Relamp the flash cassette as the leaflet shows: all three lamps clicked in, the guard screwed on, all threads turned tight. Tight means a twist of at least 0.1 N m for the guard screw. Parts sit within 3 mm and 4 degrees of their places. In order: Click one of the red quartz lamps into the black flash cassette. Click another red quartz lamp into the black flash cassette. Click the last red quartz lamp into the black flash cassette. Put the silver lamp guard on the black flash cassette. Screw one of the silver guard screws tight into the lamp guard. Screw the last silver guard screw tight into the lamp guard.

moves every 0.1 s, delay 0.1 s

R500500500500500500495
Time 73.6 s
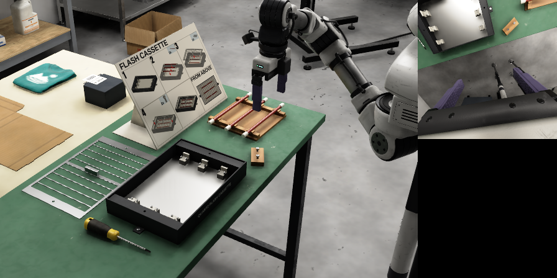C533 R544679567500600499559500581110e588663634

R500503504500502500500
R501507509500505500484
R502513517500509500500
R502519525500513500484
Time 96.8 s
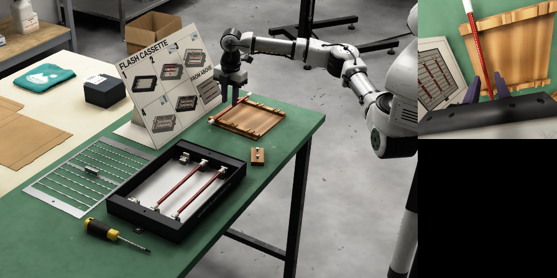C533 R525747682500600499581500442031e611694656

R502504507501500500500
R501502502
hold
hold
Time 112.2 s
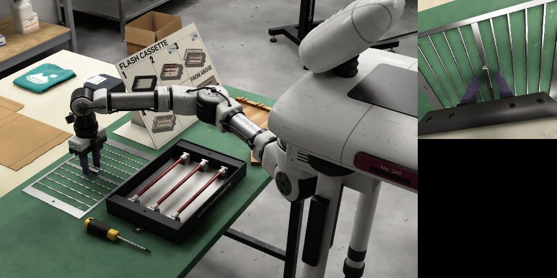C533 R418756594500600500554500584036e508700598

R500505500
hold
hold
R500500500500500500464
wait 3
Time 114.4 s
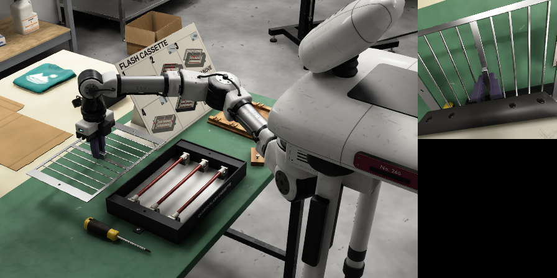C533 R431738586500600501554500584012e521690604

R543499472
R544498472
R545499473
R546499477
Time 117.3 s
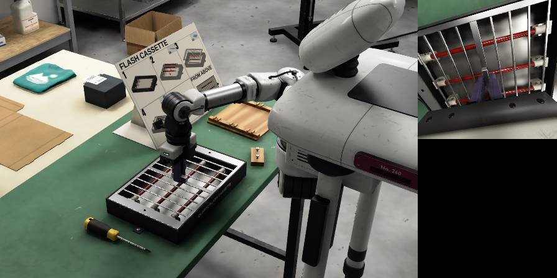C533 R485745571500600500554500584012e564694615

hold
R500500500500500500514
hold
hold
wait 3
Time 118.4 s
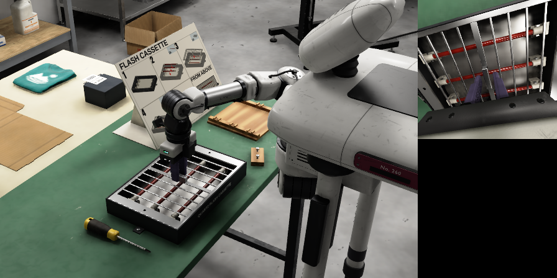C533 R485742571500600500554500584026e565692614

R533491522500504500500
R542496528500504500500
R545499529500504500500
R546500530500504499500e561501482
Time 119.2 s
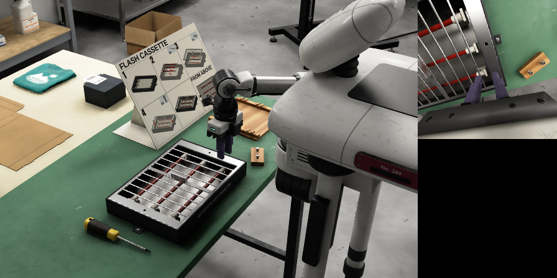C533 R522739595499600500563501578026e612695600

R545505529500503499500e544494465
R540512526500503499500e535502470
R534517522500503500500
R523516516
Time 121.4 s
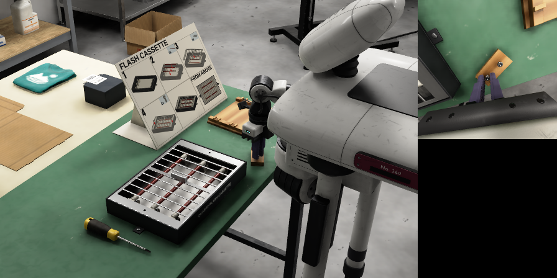C533 R543752609500600500567500575010e630702585

hold
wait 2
R500490500
R499479500
R496466500
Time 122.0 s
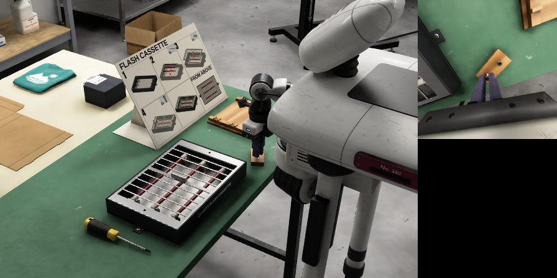C533 R543748609500600500567500575009e630700585

R489460499500499500500
R473469496500492500500
R458484494500485500500
R449494494500482500500
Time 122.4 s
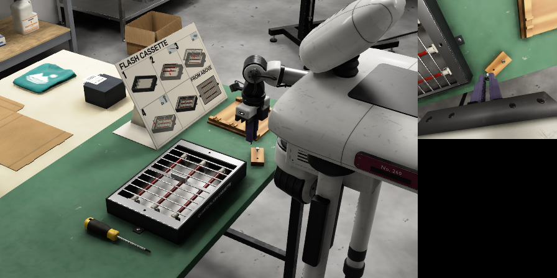C533 R532735608500600500558500582009e620692593

R446499494500483500500
R449505494500486500500
R456509494500489501500
R469510496500492501500
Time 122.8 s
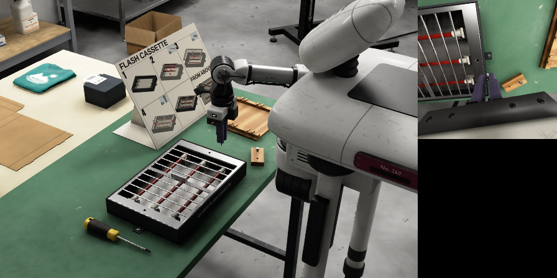C533 R511737605500600500539500592009e600691605

R482509498500496501500
R493506499
hold
R500500500500500500500
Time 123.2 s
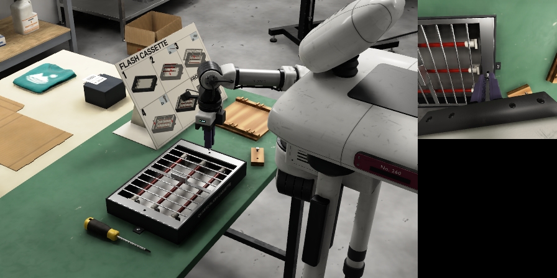C533 R506739605499600500535500594009e596692608

hold
R500501500
R500504501
R500508502
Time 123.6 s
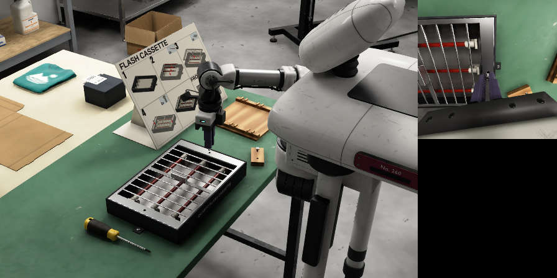C533 R506740605500600500535500594009e596692608

R500509502e502502500
R500509500e502502500
R500508500e501502500
R500510500
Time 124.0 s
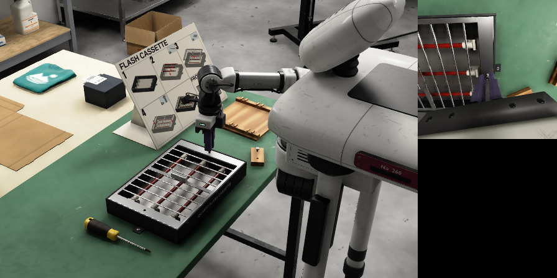C533 R506742605499600500535500594009e596693608

R500510500500500500500
hold
hold
R499502500
R499496500
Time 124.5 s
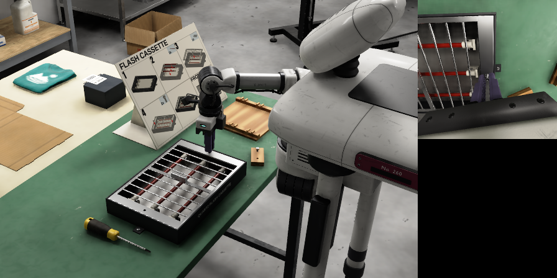C533 R506743605499600500535500593009e596693608

R499491500
R500489500
R500493500
hold
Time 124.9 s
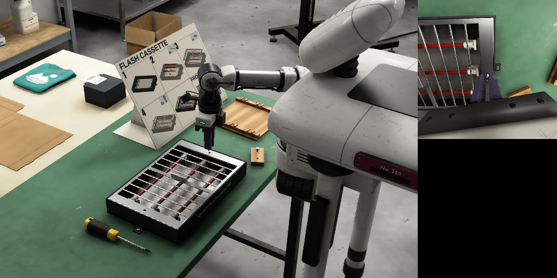C533 R506740605499600500535500594009e596692607

R500500500
hold
hold
hold
R501504499
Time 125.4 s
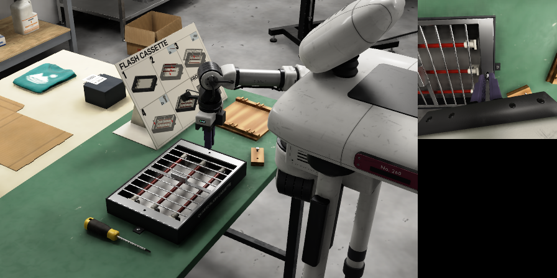C533 R506740605499600500535500594009e596692607

R502507498
R502509499
R501509500
R500509500
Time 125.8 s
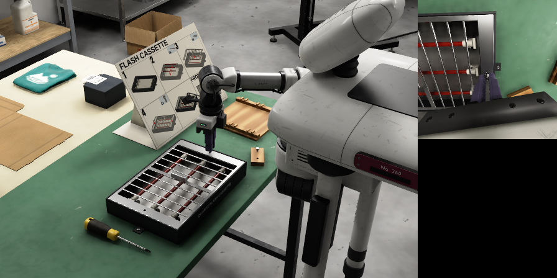C533 R507743605499600500535500594009e597693607

R500508499
R500504499
hold
hold
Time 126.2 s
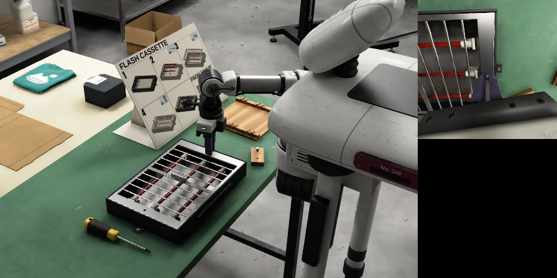C533 R506745605499600501535500594009e597694608

R500500500499522500500
R500500500499544500500
R501500500500552500500
R500500500500552500500
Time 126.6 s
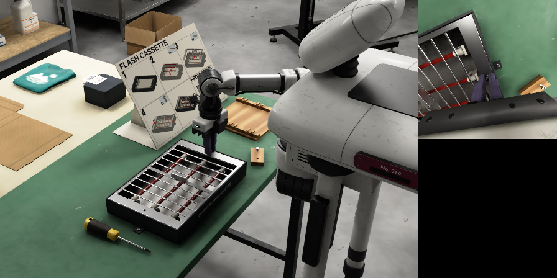C533 R506745605499600500570501571009e597692607

R500500500499552500500
R500500500499552500500
R501500500500553501500
R501500500500553501500
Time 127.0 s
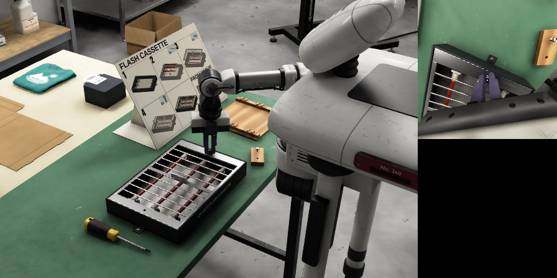C533 R506745605499600500600501490009e597684605

R500500499500552500500
R500500499499552500500e498490497
R500500499499553500500e499499500
R501500500499553500500
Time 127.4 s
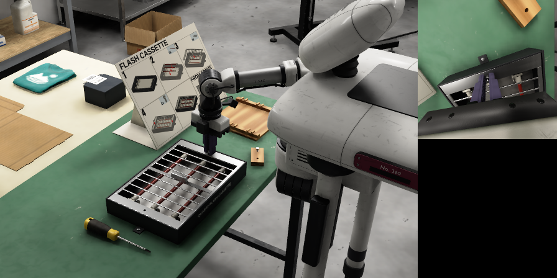C533 R506745605499600500570501429009e597680603

R501500499499552500500e499503501
R501500499500552500500
R503500500499554499500e500502501
R505500499499555498500e500505502
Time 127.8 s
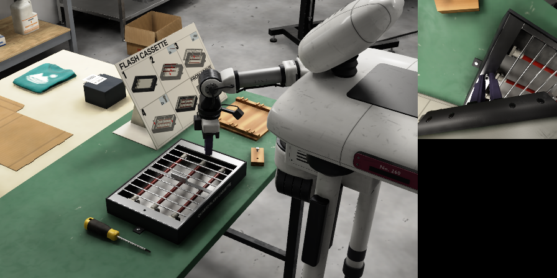C533 R505745605497600500491500400010e597680604

R506500499499555498500
R506500498499554498500e499500500
R505500497498553498500e499499500
R502500498498553499500e499496499
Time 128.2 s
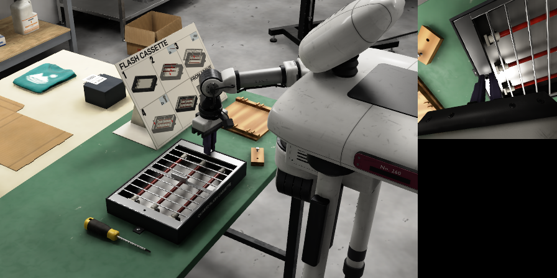C533 R506745605498600501422499438010e598681604

R502500499499553499500e499502501
R501500498499552499500
R501501499499552500500e500500500
R501501499499553500500e500503501
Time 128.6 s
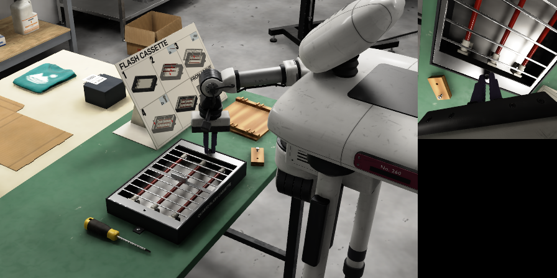C533 R506745605498600501401498512009e598680603

R501500499499553500500
R500500499499552500500e499498500
R500500499499552500500e499504502
R500501499499549500510
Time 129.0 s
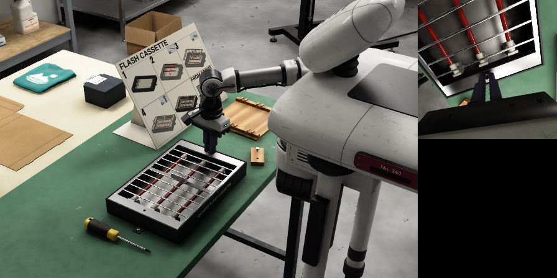C533 R507745605498600500439499579009e598680603

R500501499499531500509
hold
hold
R500500500
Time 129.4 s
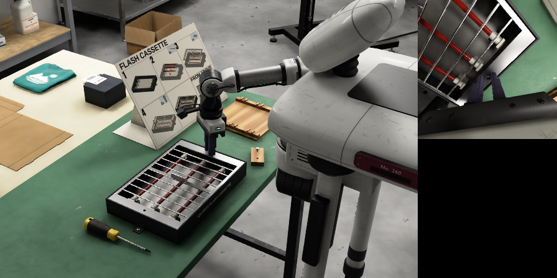C533 R507745604499600500463499593018e597678603

hold
R500500501500496500500
R500500500500478500500
R500499500501458500500e500516505
R500499500501448500500
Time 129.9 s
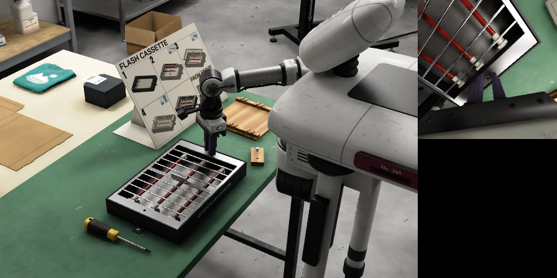C533 R507745605499600500443499582018e598681604

R500500500501446499500
R500500500501445499500
R500499500500445500500
R500499500500446500500e500519505
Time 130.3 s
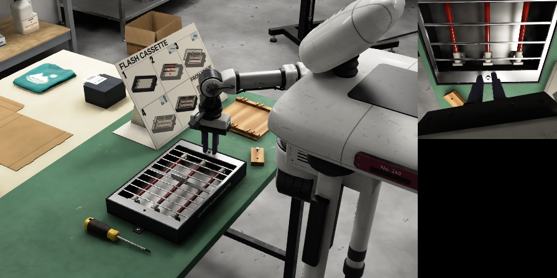C533 R507745605499600500403499524018e597686605

R500500500501446500500
R500500500501446500500
R500500500500446500500
R500500500500446499500
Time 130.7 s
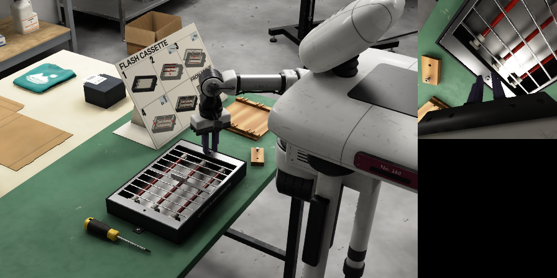C533 R507745605499600500422499438018e597695608

R500500500501446500500
R500500500501446500500
R500500500500446500500
R500500500500446499500e500498500
